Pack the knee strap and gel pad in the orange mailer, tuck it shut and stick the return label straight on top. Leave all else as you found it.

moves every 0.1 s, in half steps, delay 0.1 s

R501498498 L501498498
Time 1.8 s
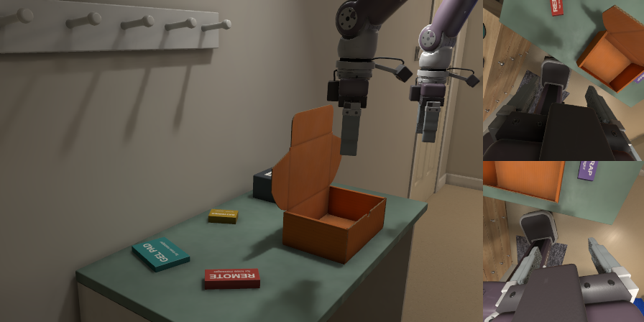C516 R612559521499600500523500597094e634444487 L552550458501600500522500598094e590455416

B502500495
B508499483
R500498497 B517497466
B525495451
B530493439
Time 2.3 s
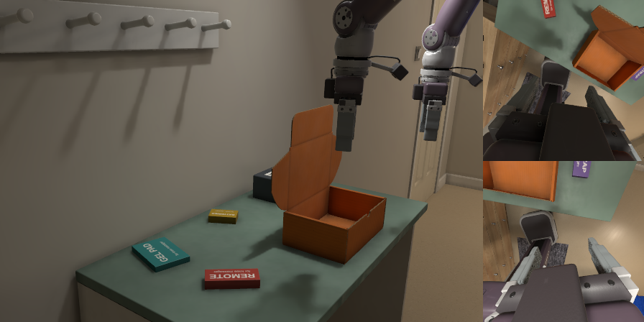C516 R615559526499600500531500595094e634444491 L550550469501600500531500595094e584455423

L496502502 B533492432
B534492429
B533493431
B530494438
B525495450
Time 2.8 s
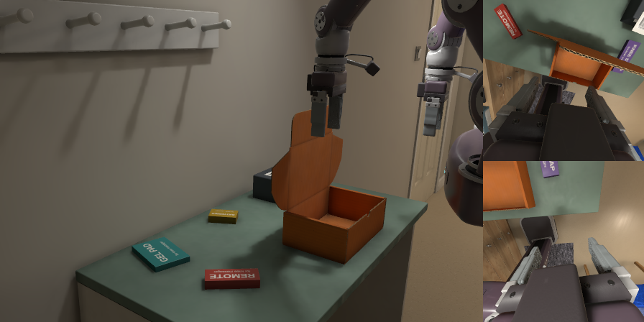C516 R625559540499600500553500585094e636444501 L548551501501600499553500585094e571455447

B517496465
B509498482
hold
hold
hold
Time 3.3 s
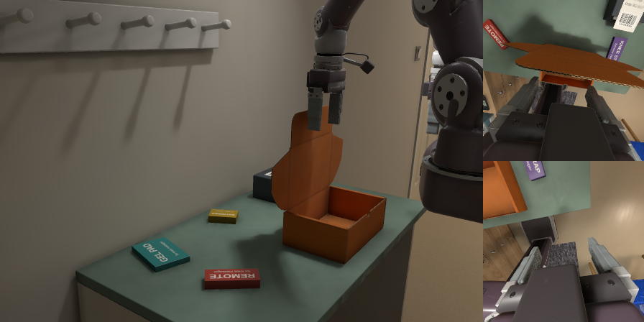C516 R629559543499600500559500581094e637444503 L550550509501600499558500581094e568455454

hold
hold
hold
L500498497
hold
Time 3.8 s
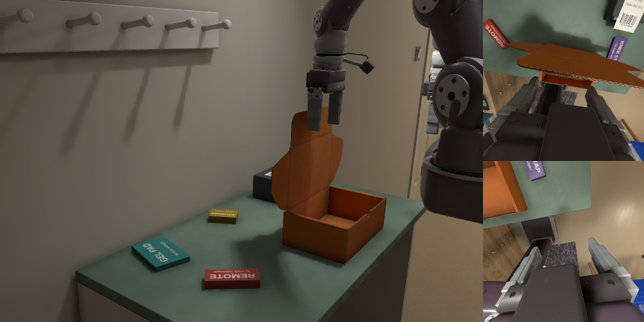C516 R629559543499600500559500581094e637444503 L549550509501600499558500581094e568455454

hold
hold
R464528511506498508500 L478514458
R424556525511496518495 L457530421498500499500
R407568529513496522500 L444538402
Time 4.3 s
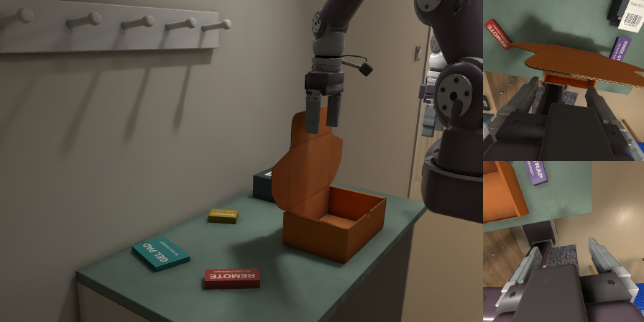C516 R622565546494600504558501581089e634447510 L545554501501600499558500581094e566454451

R407566529515496523497 L444538402498502499500
R410566531516496521500 L444538402497502497500
R413566531514496520500 L444538402497502495500
R412564530513496519500 L440540407494504492500
R410562529513496519500 L436544412491506489500
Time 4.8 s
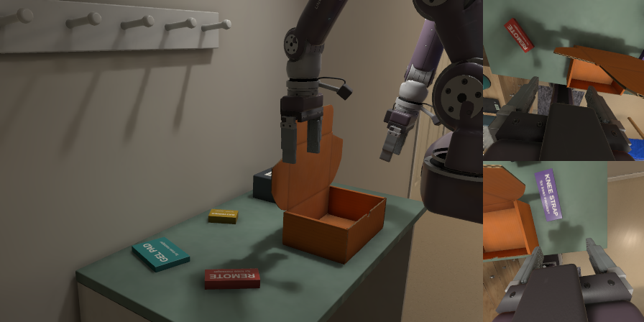C516 R599584554478597514555500583086e625465518 L530564477506600497560498580094e555454444

R410564531513496519500 L429550426490510487500
R416568531511498518497 L423554440492512485500
R432578524508498515497e480602502 L413558460496516492500e451534503
R452584517508498512500e481596510 L405560479503520500500e425562505
R476554506e489560507 L398560503515520513500e455538506
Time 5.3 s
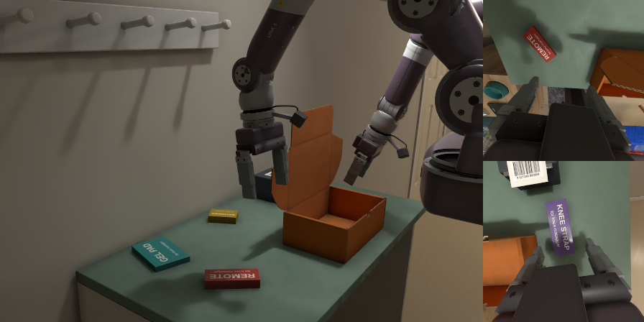C516 R579604560467592520553500585083e618490520 L508578465515599493569495572094e535467443

R493518502 L394558517526520528500e451544493
L391552526534518540500e461542488
L389544532535516543500
L388538533527512539500
L388536533519506530500
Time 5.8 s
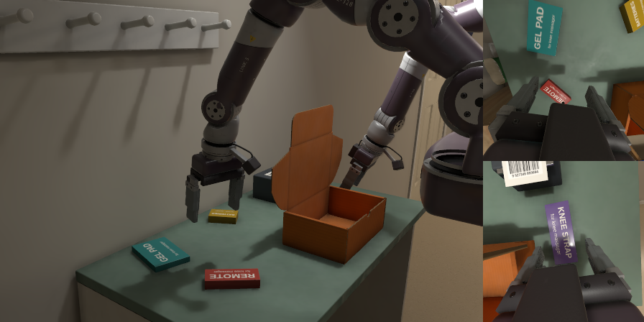C516 R579607561466591522553500585083e618493520 L480592472487598518580499560094e524480441

L391538536
L396542535500500503500
L413558528495498493500
L432568521492496491500
L463548510494496495500
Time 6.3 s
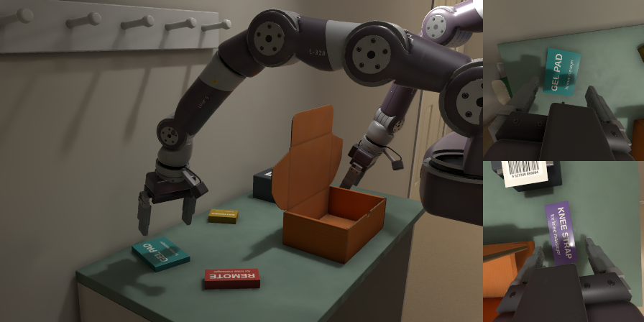C516 R578607561466591522553500585083e618493519 L456606480487598518580499560094e513508444

L487518502
hold
R504498498
L501500498500500500500
L500500500
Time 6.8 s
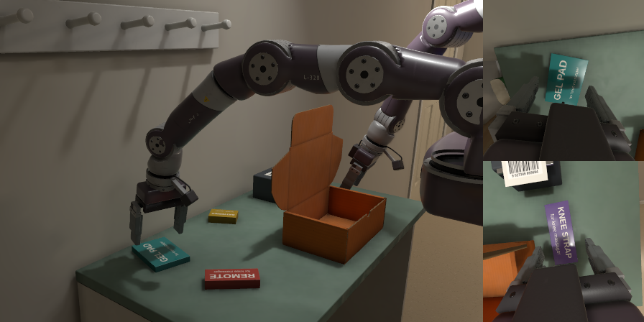C516 R579607561466591522553500585083e618493519 L455608480487598517580500561094e513513444

R500498497
R500496497
hold
hold
hold
R503520497 L506518502
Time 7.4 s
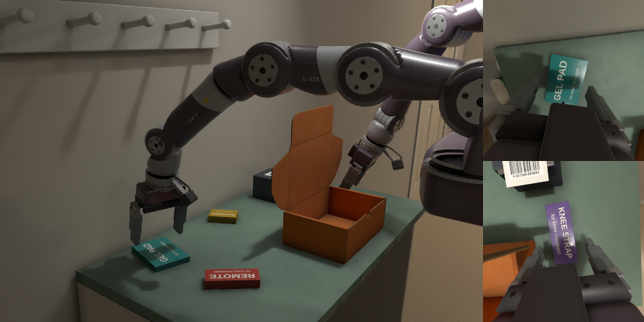C516 R578607561466591522553500585083e618493519 L454608480487598517580500561094e513513444

R505540494500502500500e487528515 L509536505
R505546494e486532520 L507542504e502528504
R503538497 L503534503
R501532498502500501500 L503530500
R501526498 L501526498
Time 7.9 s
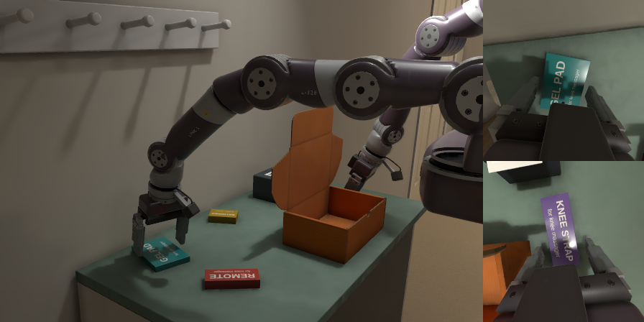C516 R579616560466592521554500584083e616501522 L455617481488598516579500561094e513521445

R501516498 L503514497
hold
hold
R503498500500500500460 L501498498500500500460
R503498500500500500460 L501498498500500500460
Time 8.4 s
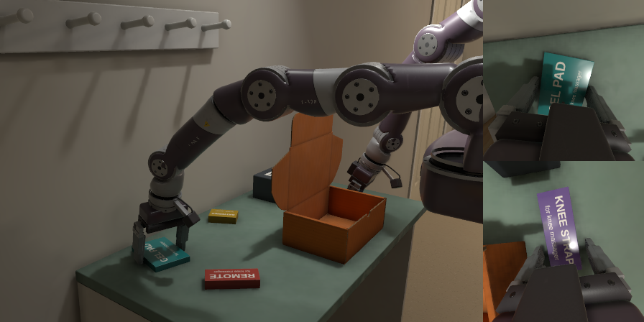C516 R579619560466591522554500584083e616503523 L455620481488598517580500561091e513523445

R501498498500500500460 L503498500500500500460
R501498498500500500490 L503498500500500500490
R501498498500500500490 L501498498500500500490
R501498498500500500490 L501498498500500500490
hold
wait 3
